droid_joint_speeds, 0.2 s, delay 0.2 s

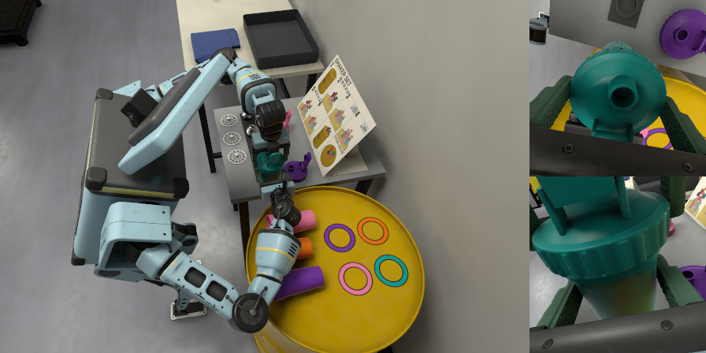R joints 88 43 -69 109 -52 36 -59, 468 0 137, -3 98 -21, 100 3 1, 74. L joints 136 13 -89 92 -72 93 -8, 468 2 200, 1 -2 -100, 100 4 1, 95. Torso joints 398. Base. Camera 289 -697 1078, 13 58 -80, 98 -21 1

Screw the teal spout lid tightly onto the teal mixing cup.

[0.01, -0.07, 0.04, -0.12, 0.08, 0.23, -0.11, 0.42, -0.18, 0.02, 0.20, 0.02, -0.14, 0.13, -2.03, 0.22, 0.000, 0.000, 0.000, 0.00]
